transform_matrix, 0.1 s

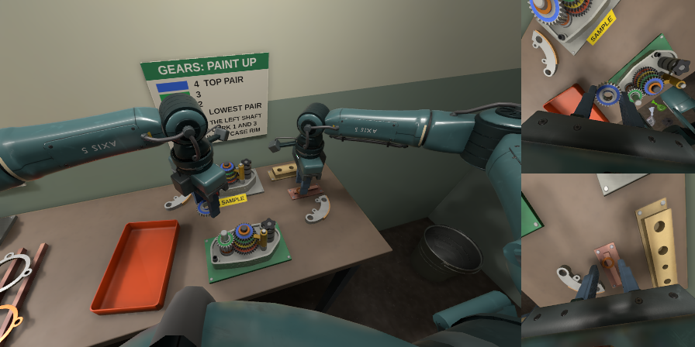R 490 -254 41, 0 0 -100, 99 -15 0, 35. L 423 9 122, 1 0 -100, -83 -55 -1, 41. Base. Camera 109 -22 496, 70 -20 -69, -27 -96 0
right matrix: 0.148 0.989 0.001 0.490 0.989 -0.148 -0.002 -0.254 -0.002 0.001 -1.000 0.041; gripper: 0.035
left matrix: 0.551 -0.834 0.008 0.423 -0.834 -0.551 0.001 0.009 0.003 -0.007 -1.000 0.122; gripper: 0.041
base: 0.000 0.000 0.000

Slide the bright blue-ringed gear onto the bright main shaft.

left matrix: 0.536 -0.844 0.000 0.379 -0.844 -0.536 0.004 -0.008 -0.003 -0.002 -1.000 0.131; gripper: 0.031
